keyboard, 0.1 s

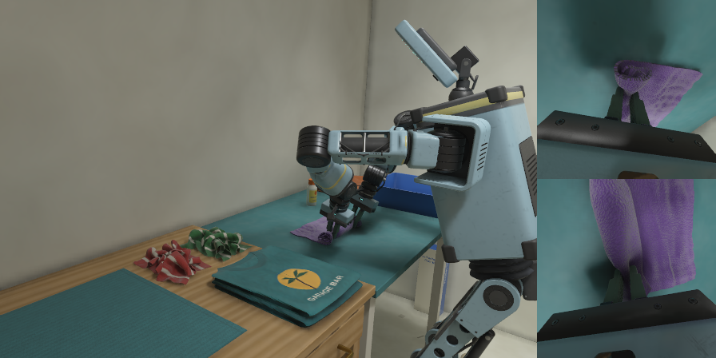R 343 555 1563, -34 94 2, -74 -28 60, 13. L 241 553 1435, -9 94 33, -76 -28 59, 13. Base. Camera 1381, 0 24 97, 100 -2 0

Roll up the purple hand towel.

R> d2 r3 s1 k1 l2 x6 L> d2 r3 s1 k2 l2 x7
